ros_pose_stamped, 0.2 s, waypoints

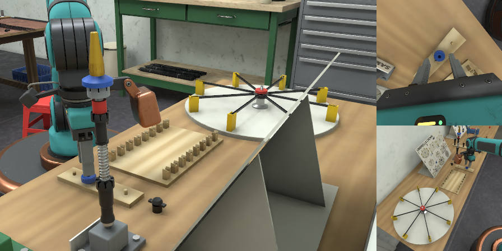R 746 -304 44, 0 1 -100, -93 36 0, 43. Camera 1351 -613 403, -67 63 -39, 68 73 2
pose: {position: {x: 0.7458, y: -0.3038, z: 0.0437}, orientation: {x: -0.566, y: 0.824, z: 0.003, w: 0.001}}
gripper: {position: 0.0433}

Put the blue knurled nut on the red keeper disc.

pose: {position: {x: 0.7459, y: -0.3033, z: 0.0313}, orientation: {x: -0.566, y: 0.824, z: 0.003, w: 0.001}}
